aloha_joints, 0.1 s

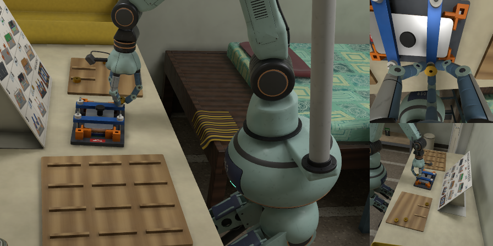R joints 17 5 121 5 43 105, 351 -108 70, 1 -1 -100, -57 -82 0, 20, tips 0 -19 146, 15 8 146, -15 10 146. Torso joints 152. Base. Camera 606 1414 837, -25 -85 -47, -97 23 11
[0.291, 0.082, 2.117, 0.079, 0.744, 1.834, 0.14, 0.000, -0.019, 0.146, 0.015, 0.008, 0.146, -0.015, 0.010, 0.146, 0.152, 0.000, 0.000, 0.000]

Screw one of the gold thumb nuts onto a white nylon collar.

[0.287, 0.082, 2.117, 0.072, 0.747, 2.351, 0.04, 0.000, -0.010, 0.142, 0.004, 0.004, 0.141, -0.006, 0.001, 0.141, 0.152, 0.000, 0.000, 0.000]
